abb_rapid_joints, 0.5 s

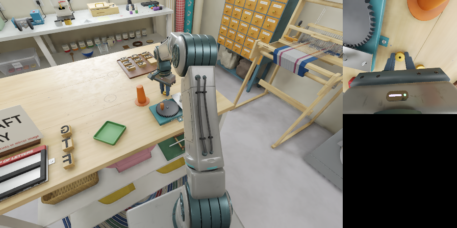R joints 18 40 12 82 -9 60 -125, 627 -109 15, 0 0 -100, 86 51 -1, 26. Torso joints 415. Base. Head -23 47. Camera -18 120 568, 63 -26 -73, -38 -92 0
MoveAbsJ [18.0,39.7,11.7,81.6,-9.0,60.4,-125.4], vmax, fine, tool0;
g_MoveTo 25.7;
Set_torso [415.0];
Set_base [0.0,0.0,0.0];
Set_head [-22.6,47.3];

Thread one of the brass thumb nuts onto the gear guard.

MoveAbsJ [18.8,35.8,12.6,79.5,-8.5,66.3,-126.7], vmax, fine, tool0;
g_MoveTo 0.1;
Set_head [-22.5,47.2];
